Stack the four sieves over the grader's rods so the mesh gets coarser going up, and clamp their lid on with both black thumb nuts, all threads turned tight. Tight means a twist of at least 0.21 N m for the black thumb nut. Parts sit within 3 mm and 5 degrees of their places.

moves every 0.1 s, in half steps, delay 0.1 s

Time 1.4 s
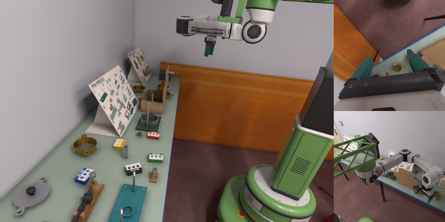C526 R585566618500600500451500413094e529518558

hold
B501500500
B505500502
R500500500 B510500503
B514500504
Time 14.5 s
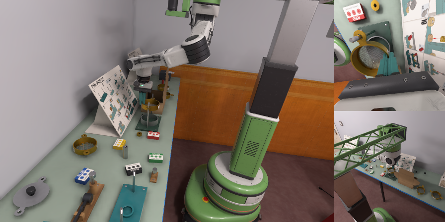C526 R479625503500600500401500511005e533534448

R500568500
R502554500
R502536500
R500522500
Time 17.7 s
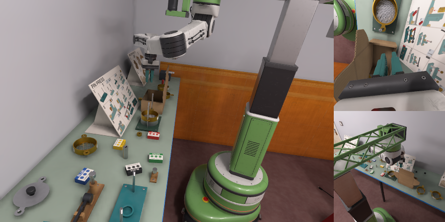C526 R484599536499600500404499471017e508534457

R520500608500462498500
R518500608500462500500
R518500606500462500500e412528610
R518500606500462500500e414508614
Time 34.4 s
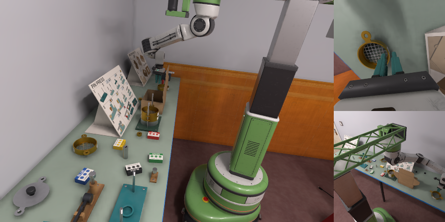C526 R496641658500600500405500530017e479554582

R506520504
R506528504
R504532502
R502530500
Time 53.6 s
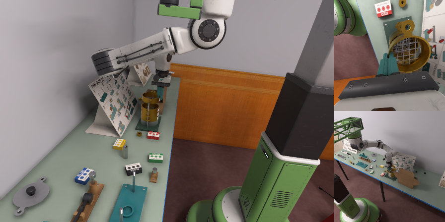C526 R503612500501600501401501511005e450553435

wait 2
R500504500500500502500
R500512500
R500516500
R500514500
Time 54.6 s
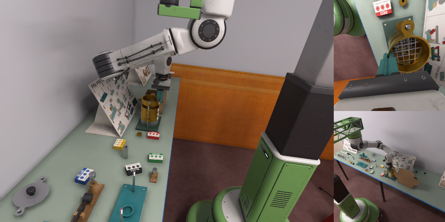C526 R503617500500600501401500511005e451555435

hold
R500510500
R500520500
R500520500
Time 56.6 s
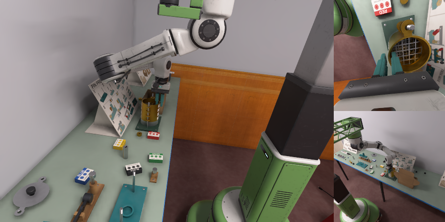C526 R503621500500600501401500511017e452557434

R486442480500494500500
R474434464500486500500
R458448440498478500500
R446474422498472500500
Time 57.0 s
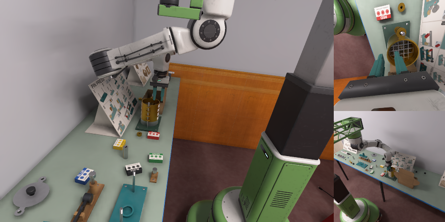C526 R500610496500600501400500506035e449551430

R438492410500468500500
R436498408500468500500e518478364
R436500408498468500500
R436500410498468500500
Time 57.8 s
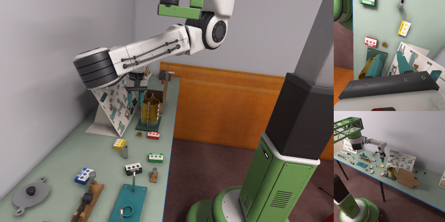C526 R473607458500600501408500460042e461542376

R434500408498466500500e560470422
R436500408498466500500
R436500408500468500500
R436500408500468500500
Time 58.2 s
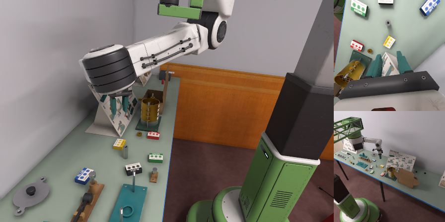C526 R458607438500600500421500439042e475537358

R436500408500468500500
R436500410500468500500e542484468
R434500410498468500500
R434498408498466502500
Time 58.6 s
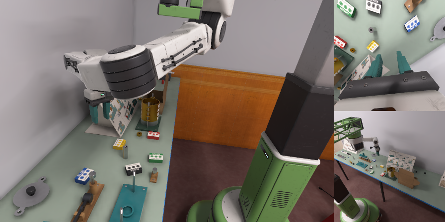C526 R444607419501600501438501421042e486534349

R436498408500466502500
R436500408500468500500
R434500410500468500500e504494496
R436500410498468502500e496492500
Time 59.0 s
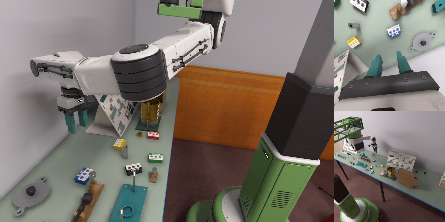C526 R430607399501600501459501409042e491533345

R436502410498468502500e492498504
R436510410500468500500e488504508
R440532416500470500500
R448554426498474502500
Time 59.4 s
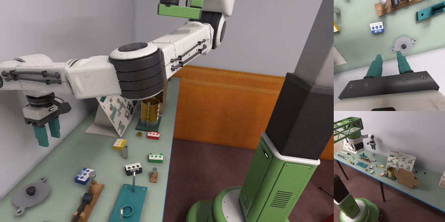C526 R416608379501600501483501402042e490533346

R460578444498480502500
R474596462498486502500
R486604482e480552532
R494598494500498500500e482546532
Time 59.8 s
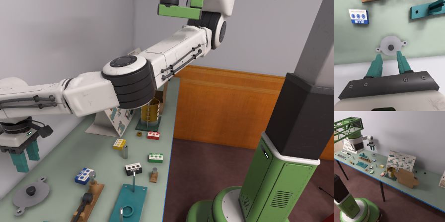C526 R407623366500600501499501400042e485542352

R498574500
R500548504498500502500
R500522502
hold
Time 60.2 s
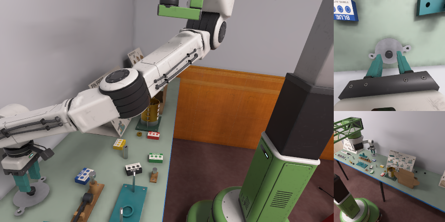C526 R406640365500600500500500400042e482550357

hold
hold
hold
R494510502500496500500
R490520504500492500500
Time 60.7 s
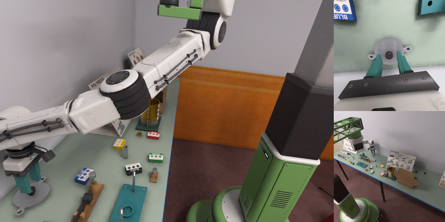C526 R406641365500600500500500400042e482551358

R490530506500494500500
R492534502500496500500
R496532502
R500524500500498500500
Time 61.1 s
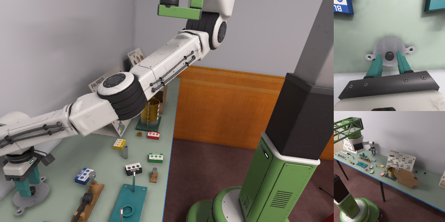C526 R404647366500600500504500400042e479554362

R500512500
R500504500
hold
R502500500500500500460
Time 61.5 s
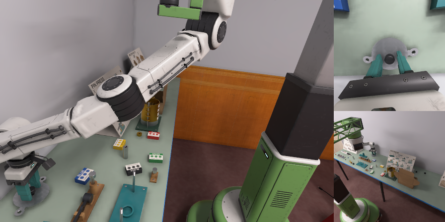C526 R404650366500600500505500400042e478556364

hold
hold
R500498500
hold
hold
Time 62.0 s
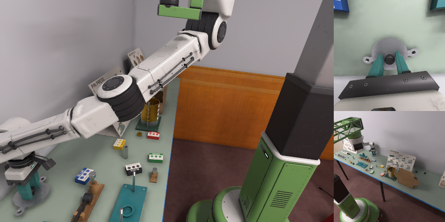C526 R404650366500600500505500400030e478556364

hold
hold
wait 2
R500484500
R500462500
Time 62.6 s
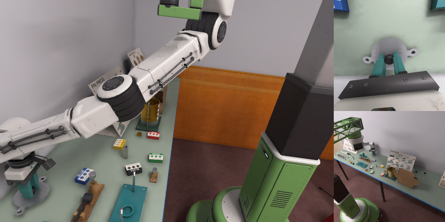C526 R404650366500600500505500400025e478556364

R500434500e510462470
R500412502e512450464
R500398500e514444462
R506396502e516446464
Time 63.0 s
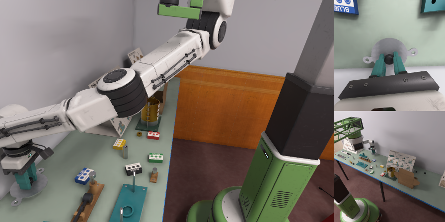C526 R404637366500600500505500400025e481549358

R516396504e524444462
R530402508e532448460
R552416514e544456458
R570430522e556464458
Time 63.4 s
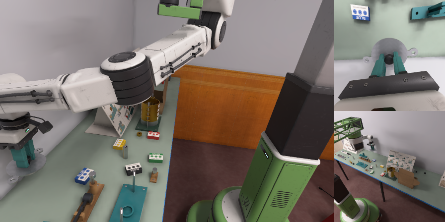C526 R407616367500600500505500400025e486537350

R586452526e568476460
R594474528e572486464
R596490528e570492470
R588496526
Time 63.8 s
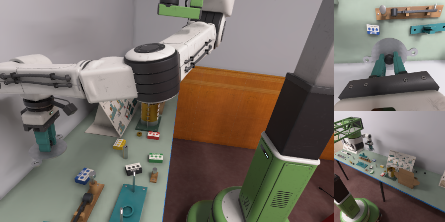C526 R424605372500600500505500400025e500531341

R564498520
R540500514
R520500506
hold
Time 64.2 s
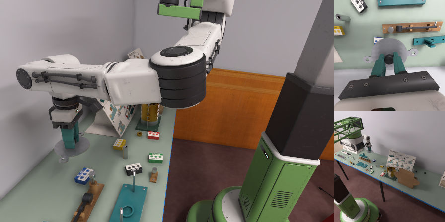C526 R438604376500600500505500400025e510531337

hold
hold
B500499500
B499494500
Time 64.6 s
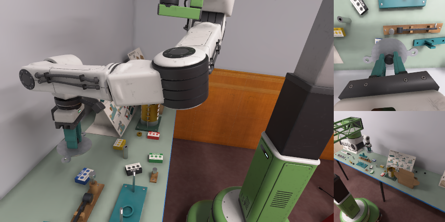C526 R439604376500600500505500400025e511531337

B498487500
B497480500
B496473500
B496467501
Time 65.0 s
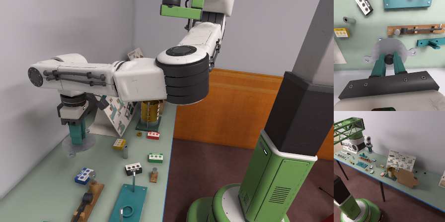C526 R441604383500600500505500400025e512531343

B495461501
B494455500
B493451500
B492447500
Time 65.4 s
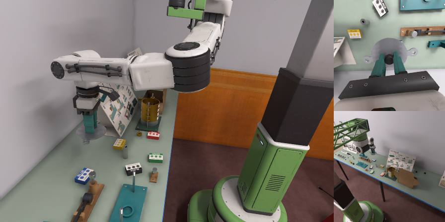C526 R445604401500600500505500400025e516531360

B492443500
B492440500
B492439500
B492438501
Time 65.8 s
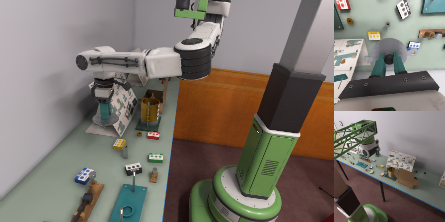C526 R451604427500600500505500400025e522531384

B491438500
B491438500
B492440501
B492443500
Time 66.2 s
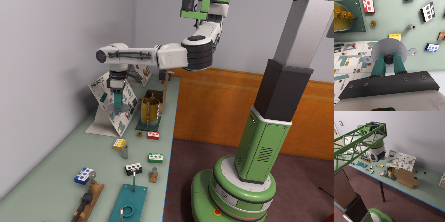C526 R458604454500600500505500400025e528531412

B493445500
B493449500
B493454500
B495459500
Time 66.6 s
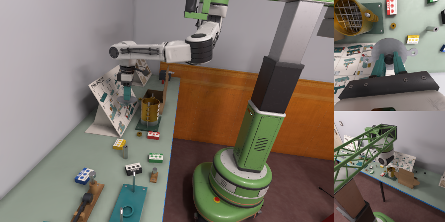C526 R463604477500600500505500400025e534531436

B496465500
B496471500
B496477500
B498484500
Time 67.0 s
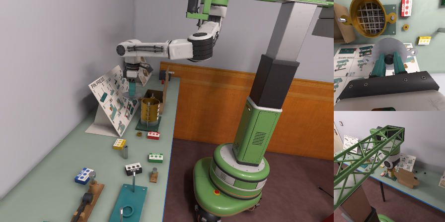C526 R466604492500600500505500400025e537531452

R500500500 B499491500
hold
hold
hold
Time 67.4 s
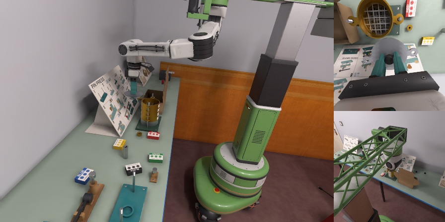C526 R467604495500600500505500400025e538532456

hold
hold
R516498504500502500500
R534498510500506500500
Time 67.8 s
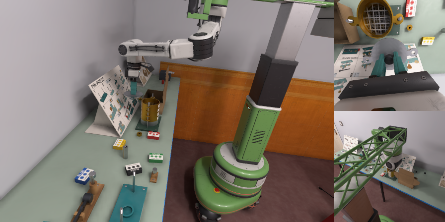C526 R467605495500600500505500400025e539532456

R560498516500512500500
R580500522500516498500
R584498524500516498500e556494490
R574498522500514498500e548490492
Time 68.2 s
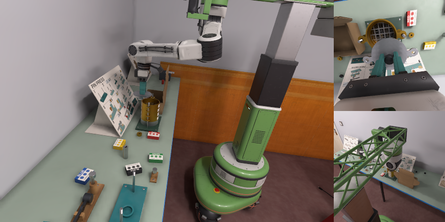C526 R481605499500600500496500400025e547532454

R550504514e534498496
R526508508502504500500e518502500
R510506504
hold
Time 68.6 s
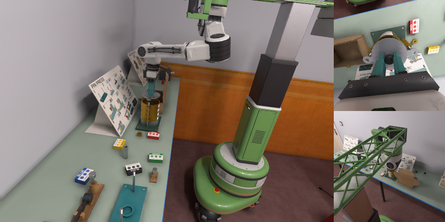C526 R490606501501600500490500400025e555531453

hold
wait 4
R500500502
hold
hold
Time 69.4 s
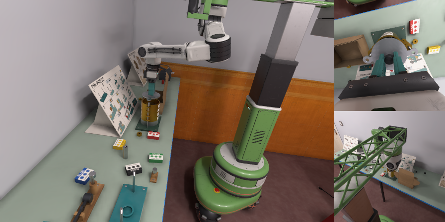C526 R490606502501600501490501400025e556531453

hold
R502506502
R502514504
R500518502
R500518500498500500500
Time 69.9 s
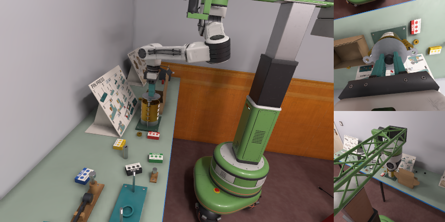C526 R491608502501600501490501400025e555532453

R500518500
R500516502
R500518502
R500516502
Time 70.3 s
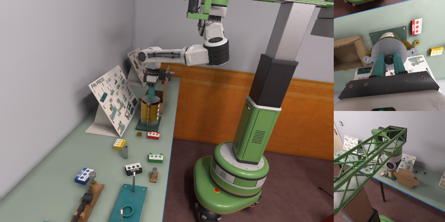C526 R491612502501600499490499400025e555534454

R500514502
R502512502
R502508502
hold
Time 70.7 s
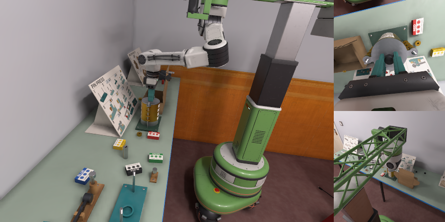C526 R490615502500600499490499400025e555536454

hold
R502500502502500498516
hold
hold
hold
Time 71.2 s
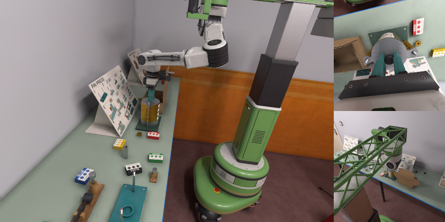C526 R491615502501600500490500400026e555537454

hold
hold
hold
hold
R498482502
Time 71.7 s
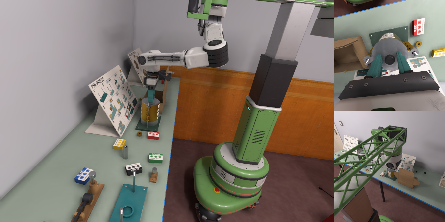C526 R491615502501600500490500400041e555537454

R496462506
R488446522500498502500
R476442542500496502500
R462460568498496504500e424494510
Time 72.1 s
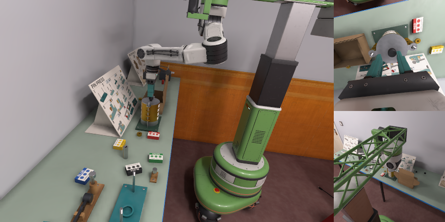C526 R489607505500600500491500400041e553534454

R452482588498494504500e400506520
R448494598500494504500e392518532
R446498598500494504500e392524542
R446500598500492506500e394524552
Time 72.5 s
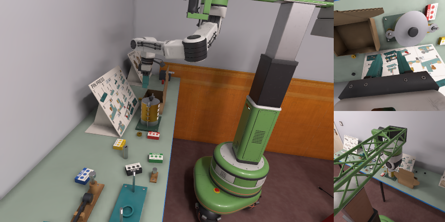C526 R479603524498600499495499400041e533535458

R446500598500492506500e398520558
R446500598500494506500
R446500596500494506500
R446500596500494506500
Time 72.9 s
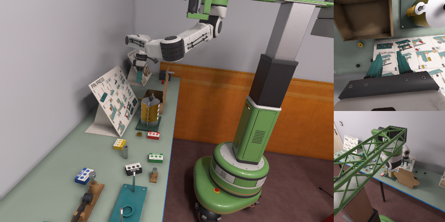C526 R467603545494600499501499400041e511539471

R446498598500494506500e418506580
R446498598500492506500e422502586
R446500598500492506500e430502586
R448500598502494506500e438502590
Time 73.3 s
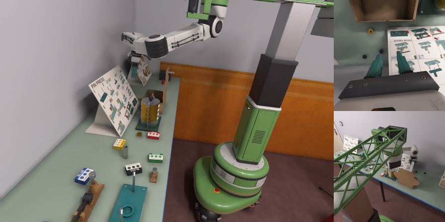C526 R455603567490600498507498400041e493541488

R448498596500494506500
R446500596500494506500
R446504596502494506500
R448516594502494506500e466502596
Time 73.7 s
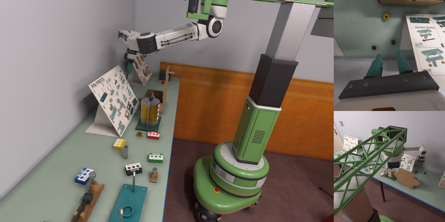C526 R444603588487599497511499401041e481542509

R450532588500494506500e474504596
R456558574500494506500e486520588
R466582558e498532574
R478598536502498504500
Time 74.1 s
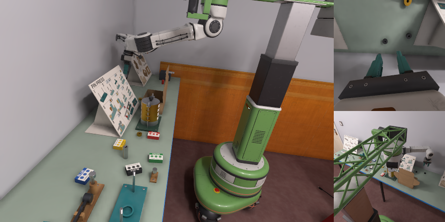C526 R434613606484599497516499401041e475544530

R488604518
R496606504
R498598498e518542524
R500574496
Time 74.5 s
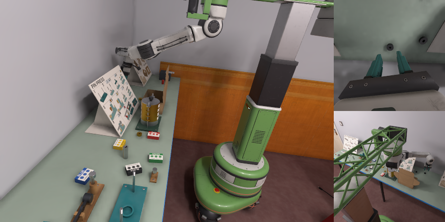C526 R432635610484599497517500401041e478554540

R500546498
R500522498
hold
R500500498
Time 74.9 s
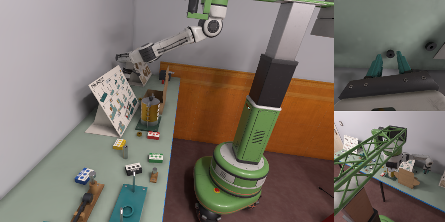C526 R432644609483599497517500401041e480559543

hold
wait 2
R496508498
R492518498
R490526498
